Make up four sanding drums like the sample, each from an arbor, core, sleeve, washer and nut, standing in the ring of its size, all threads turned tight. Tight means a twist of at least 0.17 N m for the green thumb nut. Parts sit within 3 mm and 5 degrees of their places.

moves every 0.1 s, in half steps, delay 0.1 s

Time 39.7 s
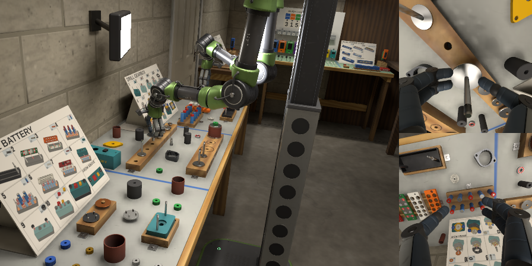C521 R519610714499600500470500405060t500461645i512538647m488538647e579574644 L463640608500600501453499588041t500530629i512472631m488472631e543574543

L611420488500550500500
L634448484500550500500
L649474482499550498500
L654488482499550498500
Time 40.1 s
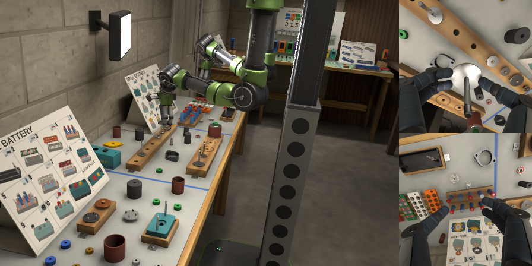C521 R519610714500600500470500405060t500461645i512538647m488538647e579574644 L477629607499600501473499596041t500530629i512472631m488472631e551574538

L656496481499550498500
L656502481500550500500
L653518481502550499500
L644538483502550499500
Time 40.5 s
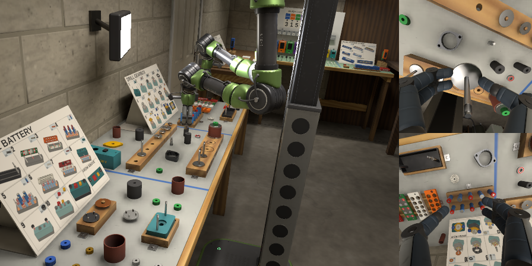C521 R519610714499600500470500405060t500461645i512538647m488538647e579574644 L500627605499600500499500600041t500530629i512472631m488472631e562572526

L617568485500550497500
L586590489499550498500
L552594492502550499500
L526582496502548499500
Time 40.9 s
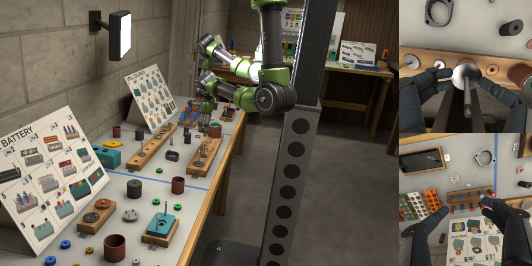C521 R519610714499600500470500405060t500461645i512538647m488538647e579574644 L519635603499600500525500597041t500530629i512472631m488472631e565569516

L510554499502534499500
L504528499502520499500
hold
hold
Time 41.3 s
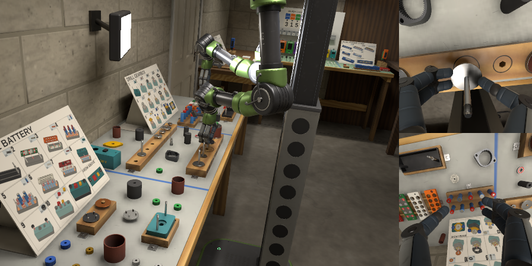C521 R519610714499600500470500405060t500461645i512538647m488538647e579574644 L522646602500600500545500589041t500530629i512472631m488472631e563570518

L502500499
hold
hold
hold
hold
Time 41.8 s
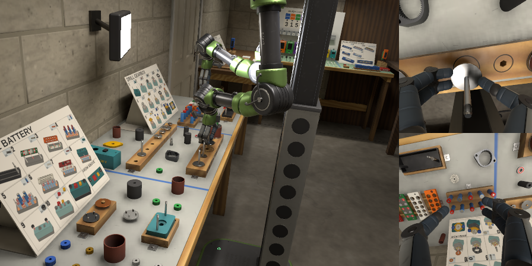C521 R519610714499600500470500405060t500461645i512538647m488538647e579574644 L522646602500600501546499589041t500530629i512472631m488472631e563570519

hold
L500502500
L498506501500500503500
L498510501
L498512501
L500512500
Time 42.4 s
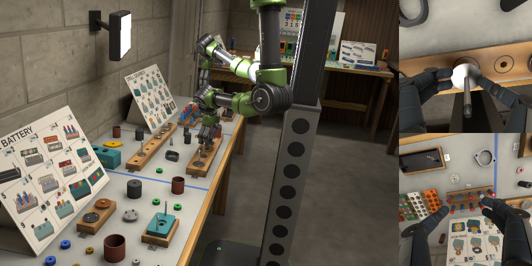C521 R519610714499600500470500405060t500461645i512538647m488538647e579574644 L522647603500600501546500589041t500530629i512472631m488472631e563570519

L500512500
hold
hold
hold
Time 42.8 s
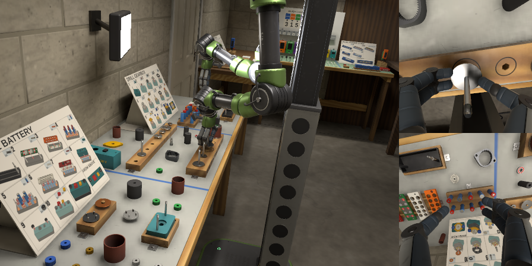C521 R519610714499600500470500405060t500461645i512538647m488538647e579574644 L522649603499600500546500589041t500530629i512472631m488472631e563570519

hold
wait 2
L501500502
hold
hold
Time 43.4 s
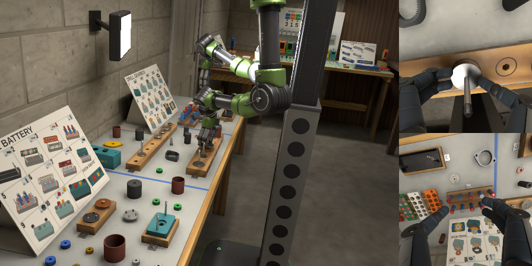C521 R519610714499600500470500405060t500461645i512538647m488538647e579574644 L522649603499600501546500589041t500529629i512472631m488472631e563570519

hold
L500508500
L502518499
L502524499
L502524499
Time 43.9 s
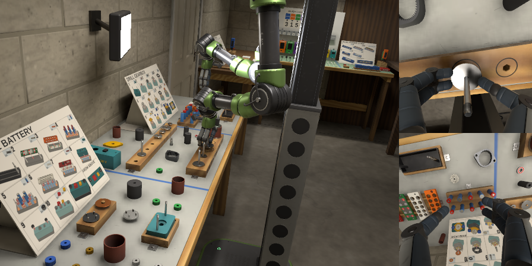C521 R519610714499600500470500405060t500461645i512538647m488538647e579574644 L522650603499600501546500589041t500529629i512472631m488471631e562570520

L500520500
L500514500
L500508500
hold
